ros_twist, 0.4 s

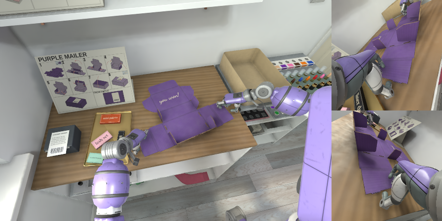R 592 -245 805, 6 7 -100, 64 76 9, 30, tips 16 16 107, 16 78 108, 6 44 74, -10 40 66. L 592 246 805, 6 -7 -100, -64 76 -9, 30, tips 16 -16 107, 16 -78 107, 6 -44 74, -10 -40 66. Base. Camera 253 271 1548, 52 -24 -82, -41 -91 0

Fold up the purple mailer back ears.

right_twist: {linear: {x: 0.001, y: 0.005, z: -0.012}, angular: {x: 0.00, y: 0.00, z: 0.00}}
right_gripper: {position: 0.030}
right_thumb: {thumb_x: 0.000, thumb_y: 0.000, thumb_z: 0.000}
right_index: {index_x: 0.000, index_y: 0.000, index_z: 0.000}
right_middle: {middle_x: 0.000, middle_y: 0.000, middle_z: 0.000}
right_ring: {ring_x: 0.000, ring_y: 0.000, ring_z: 0.000}
left_twist: {linear: {x: 0.000, y: -0.006, z: -0.013}, angular: {x: 0.00, y: 0.00, z: 0.00}}
left_gripper: {position: 0.030}
left_thumb: {thumb_x: 0.000, thumb_y: 0.000, thumb_z: 0.000}
left_index: {index_x: 0.000, index_y: 0.000, index_z: 0.000}
left_middle: {middle_x: 0.000, middle_y: 0.000, middle_z: 0.000}
left_ring: {ring_x: 0.000, ring_y: 0.000, ring_z: 0.000}
cmd_vel: {linear: {x: 0.000, y: 0.000}, angular: {z: 0.000}}
